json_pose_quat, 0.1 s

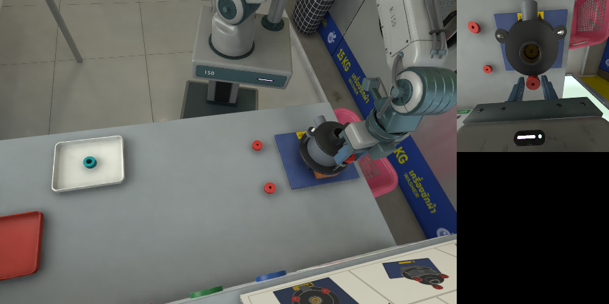R 556 277 954, 0 0 -100, -30 95 0, 35. Camera 844 -38 1463, -46 7 -88, -6 99 11
{"arm": {"position": [0.556, 0.277, 0.954], "rotation": [0.001, -0.152, 0.988, -0.001], "gripper": 0.035}}

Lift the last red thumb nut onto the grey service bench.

{"arm": {"rotation": [0.001, -0.151, 0.988, -0.001], "gripper": 0.000}}
